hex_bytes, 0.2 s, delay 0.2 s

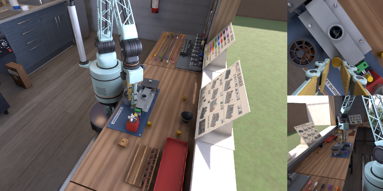R -45 711 765, 1 100 0, 45 -1 -89, 30. Base. Camera 823, 2 66 75, 100 -3 0

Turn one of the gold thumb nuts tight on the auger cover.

8FA7D87FD800800800D51800800800
